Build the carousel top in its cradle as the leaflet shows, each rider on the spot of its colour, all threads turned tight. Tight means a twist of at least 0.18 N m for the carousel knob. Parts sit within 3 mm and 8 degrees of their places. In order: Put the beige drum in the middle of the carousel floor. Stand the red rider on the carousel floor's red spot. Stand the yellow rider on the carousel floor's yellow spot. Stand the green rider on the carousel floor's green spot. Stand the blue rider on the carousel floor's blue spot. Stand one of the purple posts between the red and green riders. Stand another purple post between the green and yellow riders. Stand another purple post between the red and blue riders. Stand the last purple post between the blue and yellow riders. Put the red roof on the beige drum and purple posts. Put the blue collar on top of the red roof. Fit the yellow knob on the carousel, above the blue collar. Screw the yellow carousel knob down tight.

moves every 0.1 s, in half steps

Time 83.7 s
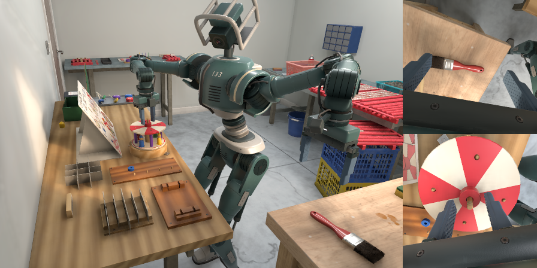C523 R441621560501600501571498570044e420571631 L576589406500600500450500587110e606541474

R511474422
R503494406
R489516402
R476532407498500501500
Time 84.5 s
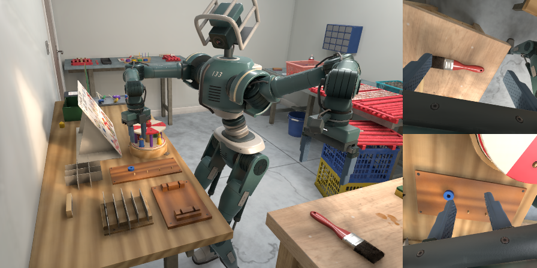C523 R435630525502600501572498570044e422575598 L576589406500600500450500587110e606540474

R473578435
R477582444
R485572463
R492556480
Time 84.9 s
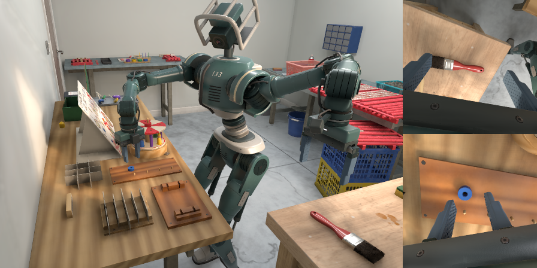C523 R431646513502600501572498570044e426583587 L576589406500600500450500587110e606541474

R495534491497500504500
hold
hold
hold
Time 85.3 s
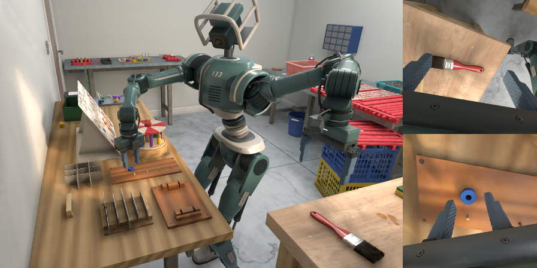C523 R431650512500600500572500570044e427585586 L576589406500600500450500587110e606541474

R497510499
R495520498
R497522499500498500500
R500518500500498500460
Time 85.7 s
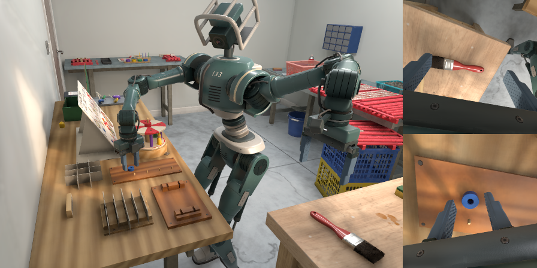C523 R430653512500600500571500570044e428587586 L576589406500600500450500587110e606541474

R500514500499500498460
R500508500500500500460
R500502500500500500465
hold
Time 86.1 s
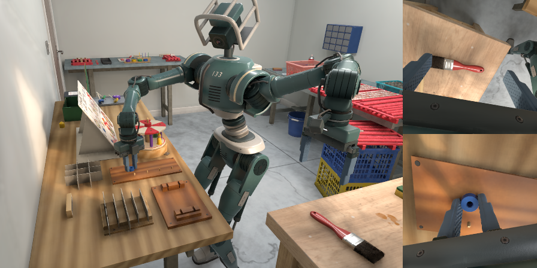C523 R430655512500600500571500570025e428588585 L576589406500600500450500587110e606541474

hold
R498496501
R499478503
R502456508
R506434524
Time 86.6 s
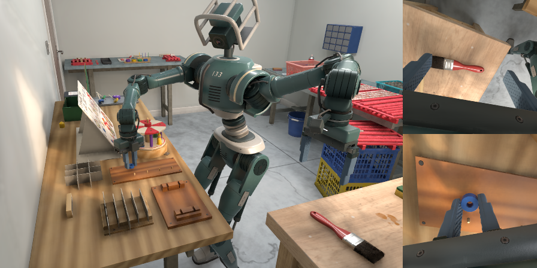C523 R430650512500600500571500570025e427586587 L576589406500600500450500587110e606541474

R511420542
R515414555
R521418561
R523422569e481454562 Le501500502
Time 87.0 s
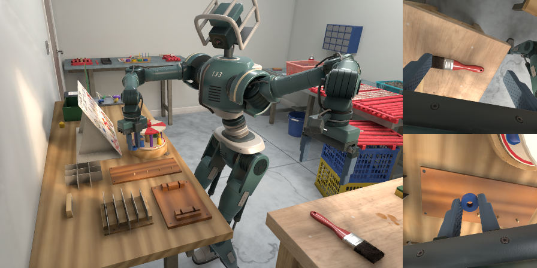C523 R433633523500600500571500570025e422577597 L576589406500600500450500587110e606541474

R521426575
R518434581
R514440587
R514448592
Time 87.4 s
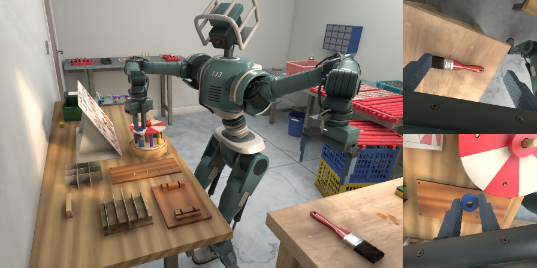C523 R437619539500600500571501571025e419569612 L576589406500600500450500587110e606541474

R515454594
R514468587
R511482578
R507502557
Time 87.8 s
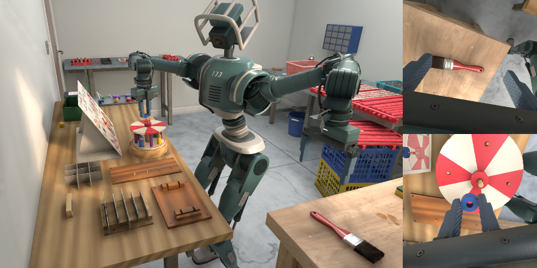C523 R440612558500600500571500571025e420567629 L576589406500600500450500587110e606541474

R504516534
R502516512
hold
R500502500
